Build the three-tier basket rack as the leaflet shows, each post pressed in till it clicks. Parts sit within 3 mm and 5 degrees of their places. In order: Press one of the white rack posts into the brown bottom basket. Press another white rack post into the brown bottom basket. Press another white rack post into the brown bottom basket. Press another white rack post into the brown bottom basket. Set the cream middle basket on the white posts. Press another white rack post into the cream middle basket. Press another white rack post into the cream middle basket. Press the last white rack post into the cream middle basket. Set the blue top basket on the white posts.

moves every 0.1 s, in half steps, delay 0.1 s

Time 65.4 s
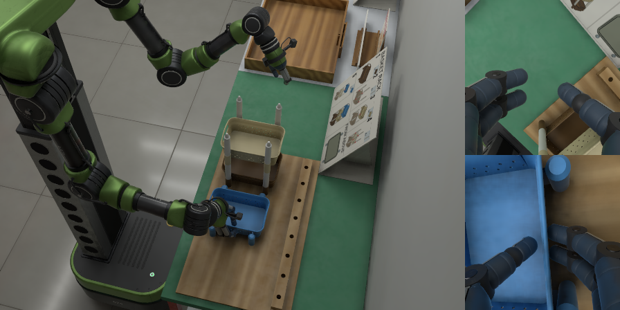C555 R499893455537593506476515404008t500487646i512512647m488512647e394837465 L542834566526595514547500412029t500524646i512478646m488477646e449831574

Rt500506500i500495500m500494500
Rt500505500i500495500m500494500
Rt500505497i500496498m500496498
Rt500515491i500488494m500488493
Rt500524484i500481489m500481489
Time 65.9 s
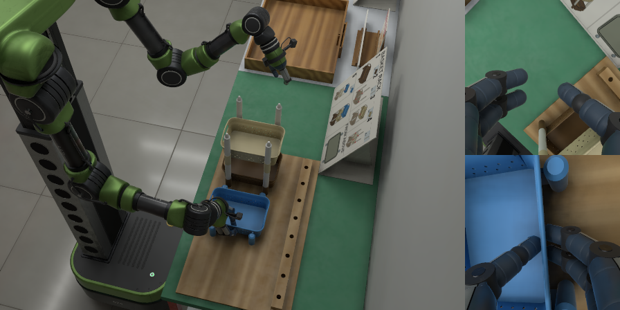C555 R499893455537593506476515404000t500492646i512508647m488508647e394837465 L542834566526595514547500412029t500524646i512478646m488477646e449831574

Rt500526484i500480489m500479489
hold
R497492500t500524485
R499464498
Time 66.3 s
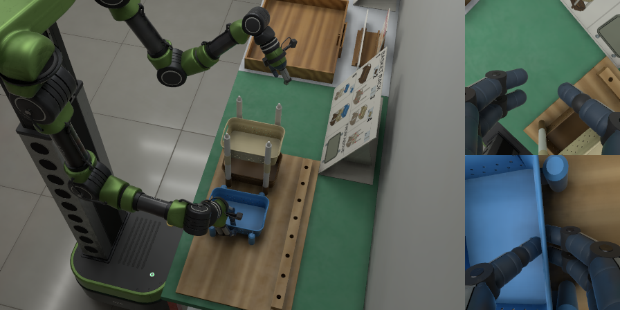C555 R499893455536593505476515404000t500493644i512507646m488507646e394837465 L542834566526595514547500412029t500524646i512478646m488477646e449831574

R499432496
R504394492
R507372486
R513360484
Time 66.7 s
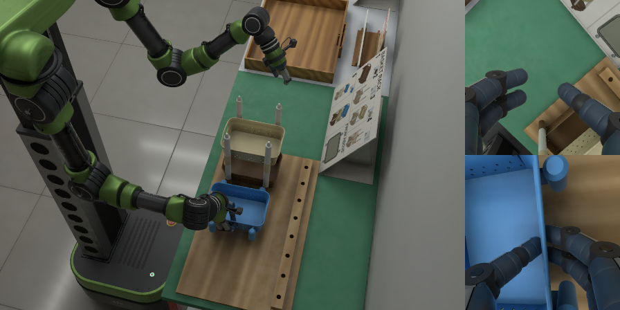C555 R500881455537593505476515404000t500493644i512507646m488507646e394837465 L542834566526595514547500412029t500524646i512478646m488477646e449831574

R514358483
R517358486
R518358490
R520358499
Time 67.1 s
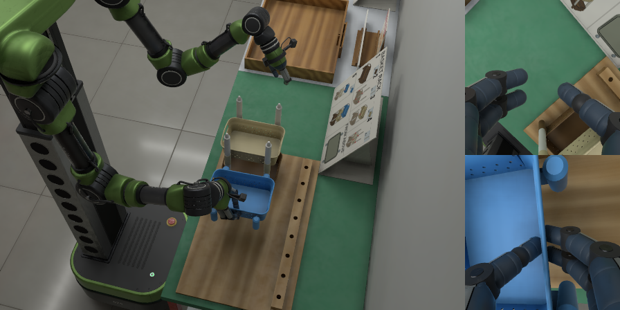C555 R502857452537593505476515404000t500493644i512507646m488507646e400836463 L542834566526595514547500412029t500524646i512478646m488477646e449831574

R521358509
R522360523500502500500
R521364537
R521374558
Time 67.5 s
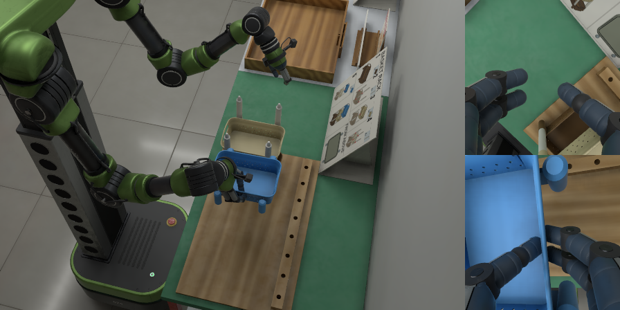C555 R506833453537593505476515404000t500493644i512507646m488507646e412833458 L542834565526595514547500412029t500524646i512478646m488477646e449831574

R522386578
R519406602502500499500
R516426618
R509452631
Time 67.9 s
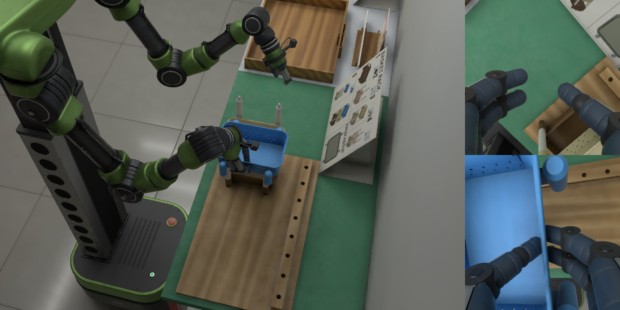C555 R510815467537593505475515404000t500493644i512507646m488507646e426828459 L542834565526595514547500412029t500524646i512478646m488477646e448831574

R506472637
R503494636
R501508628
R499522603
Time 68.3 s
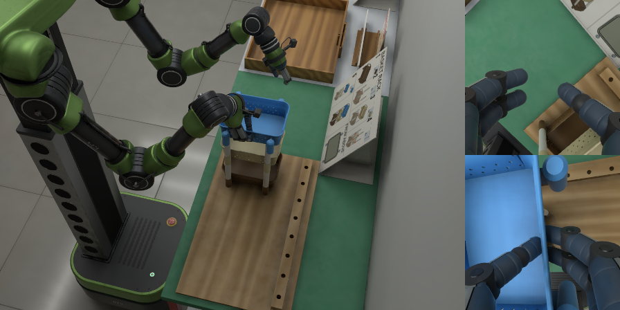C555 R512811490537593505475515404000t500493644i512507646m488507646e430827468 L542834566526595514547500412029t500524646i512478646m488477646e448831574

R497528574
R495522541
hold
hold
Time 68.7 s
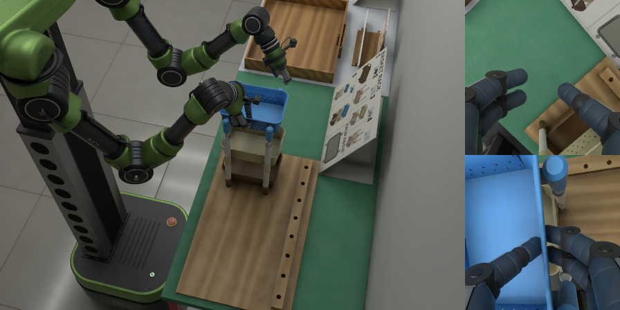C555 R512815503537593505475515404000t500493644i512507646m488507646e428828474 L542834566526595514547500412029t500524646i512478646m488477646e448831574

hold
hold
R499510498501502502500
R500522500
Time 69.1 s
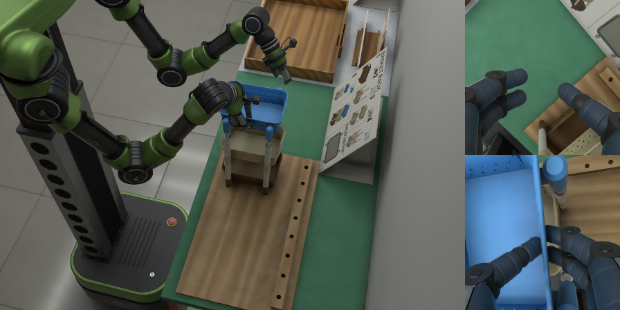C555 R512815503537593505475515404000t500493644i512507646m488507646e427828474 L542834566526595514547500412029t500524646i512478646m488477646e448831574

R500532500500502503500
R499534498
R499534498
R497530497
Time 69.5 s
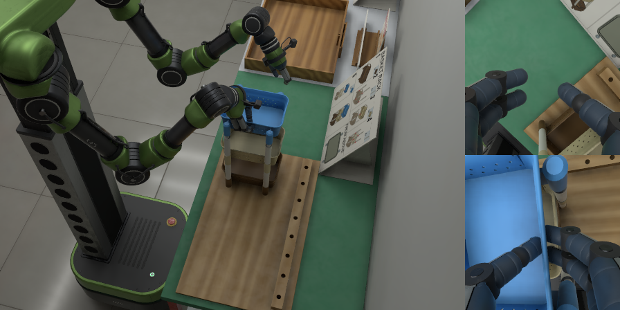C555 R513820503535593505474515405000t500493644i512507646m488507646e425829474 L542834566526595514547500412029t500524646i512478646m488477646e449831574

R496520498
R496510498t500523486i500480489m500479488
hold
hold
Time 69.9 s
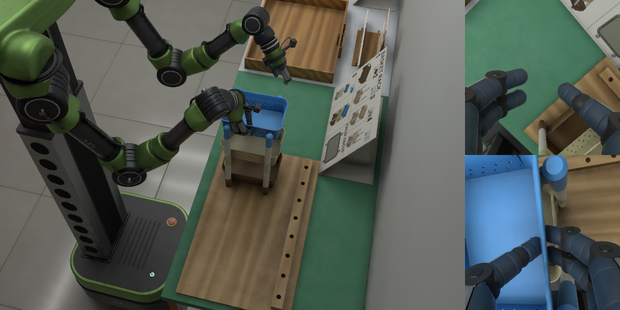C555 R512824503536593505474515405000t500493644i512507646m488507646e423830474 L542834566526595514547500412029t500524646i512478646m488477646e448831574

R497500500t500512494i500490495m500489495
R497498500t500501500i500500501m500500501
R497496500t500499500i500502500m500502500
Rt500498500i500503500m500503500
Rt500497499i500503499m500503499
Rt500493500i500507500m500507500
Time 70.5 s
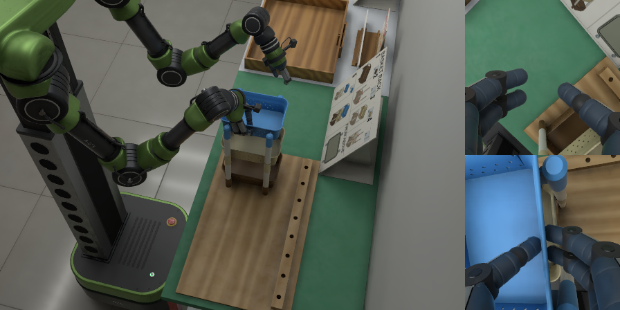C555 R512823503536593505474515405001t500491645i512509646m488510646e423830474 L542834566526595514547500412029t500524646i512478646m488477646e449831574

Rt500492500
Rt500494501i500505501
R497494497t500495501i500505501m500504501
R496472495t500488500i500512500m500511500
